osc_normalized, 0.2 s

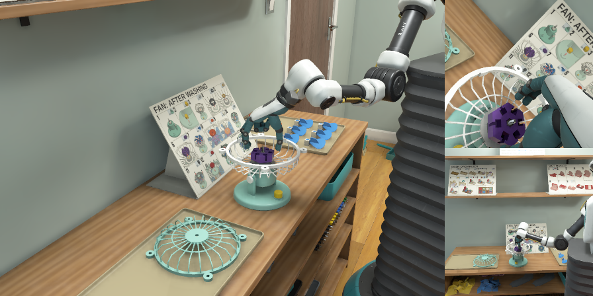R 572 -280 166, 0 0 -100, 57 -82 0, 70, tips 15 4 124, 24 90 126, 6 89 126, -10 40 64, -21 39 59. Base. Camera 1295 485 627, -55 -73 -41, -79 61 -2

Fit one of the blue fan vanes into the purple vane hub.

[0.001, 0.002, 0.109, 0.000, 0.000, 0.000, -0.46, 0.000, 0.000, 0.000, 0.000, 0.000, 0.000, 0.000, 0.000, 0.000, 0.000, 0.000, 0.007, 0.000, 0.000, 0.000, 0.000, 0.000, 0.000]
